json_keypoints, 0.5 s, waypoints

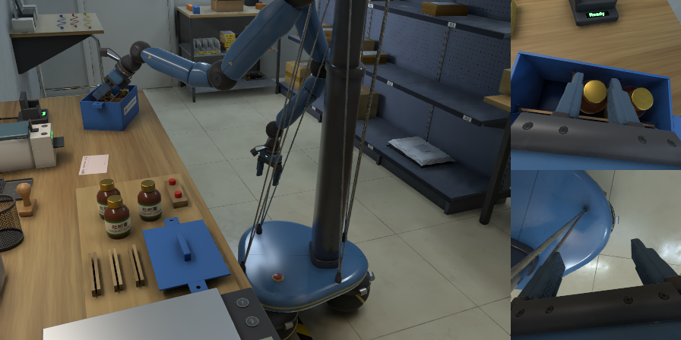R 120 -208 527, 10 3 -99, 64 -77 4, 94. L 740 -34 950, 73 -5 -68, -7 -100 0, 36. Base. Camera 219 1578 1465, -2 -89 -45, -100 1 2
{"right": {"points": [107.9, -212.3, 646.1, 83.7, -164.5, 524.5, 156.7, -251.9, 529.1]}, "left": {"points": [652.8, -27.7, 1032.3, 738.5, -61.5, 950.5, 742.2, -6.0, 950.3]}, "base": [0.0, 0.0, 0.000]}

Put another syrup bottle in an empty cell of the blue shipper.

{"left": {"points": [643.5, -6.4, 1090.0, 731.4, -42.3, 1009.2, 732.8, 25.3, 1008.9]}, "base": [0.1, 0.0, 0.000]}
